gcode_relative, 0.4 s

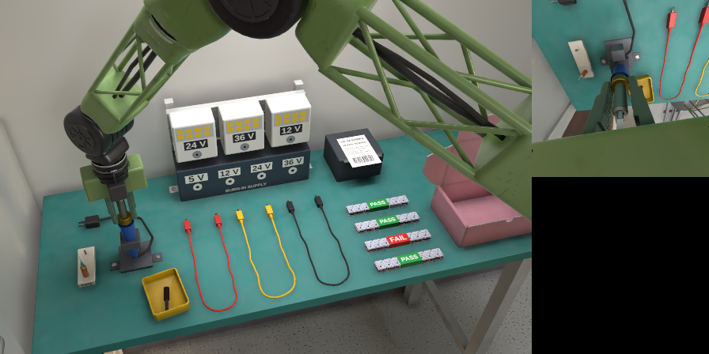R 1009 -29 139, 0 0 -100, -68 -73 0, 26. Base. Camera 431 522 931, 32 -67 -67, -90 -43 0

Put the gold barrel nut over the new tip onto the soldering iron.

G91 G1 X0.1 Y0.0 Z-0.1 A0.0 B0.0 C-33.1 S17.7
